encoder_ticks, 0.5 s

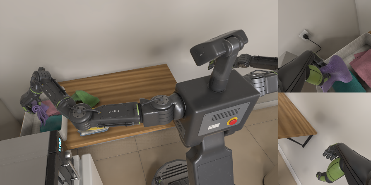R joints 56 93 -73 129 54 -27 33, 418 -313 1000, 24 9 -97, 90 36 26, 53, tips 15 13 125, 21 80 125, 4 80 125, -12 81 121, -27 83 110. L joints 82 81 -70 55 50 -81 60, 380 782 1083, 0 0 -100, -6 -100 0, 8, tips 16 -31 125, 20 -54 127, 4 -52 128, -13 -49 122, -28 -49 109. Torso joints 477. Base. Camera -444 442 1863, 68 -19 -71, -29 -95 -3
2680,3111,1220,3512,2659,1742,2427,53,15,13,125,21,80,125,4,80,125,-12,81,121,-27,83,110,2987,2971,1254,2676,2617,1131,2729,8,16,-31,125,20,-54,127,4,-52,128,-13,-49,122,-28,-49,109,477,0,0,2048

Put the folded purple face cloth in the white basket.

2680,3111,1220,3512,2659,1742,2427,52,15,13,125,21,81,125,4,80,126,-12,81,121,-28,83,109,2989,2963,1265,2672,2651,1092,2717,0,18,-56,116,20,-39,120,5,-42,122,-13,-47,121,-28,-50,109,477,0,0,2048
